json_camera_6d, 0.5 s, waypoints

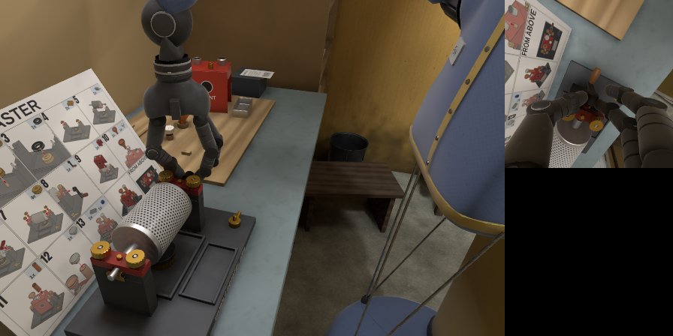R -127 4 665, 1 87 50, 99 -7 11, 19, tips 0 -14 176, 15 36 178, -15 20 180. Camera 1293, 3 -84 -55
{"arm": {"position": [-0.127, 0.004, 0.665], "rotation": [-0.129, -0.493, 0.860, 0.992, -0.072, 0.107], "gripper": 0.019, "thumb": [0.000, -0.014, 0.176], "index": [0.015, 0.036, 0.178], "middle": [-0.015, 0.020, 0.180]}}

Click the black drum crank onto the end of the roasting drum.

{"arm": {"position": [-0.125, 0.003, 0.668], "rotation": [-0.129, -0.491, 0.861, 0.992, -0.071, 0.108], "gripper": 0.005, "thumb": [0.000, -0.008, 0.173], "index": [0.015, 0.036, 0.178], "middle": [-0.015, 0.008, 0.176]}}
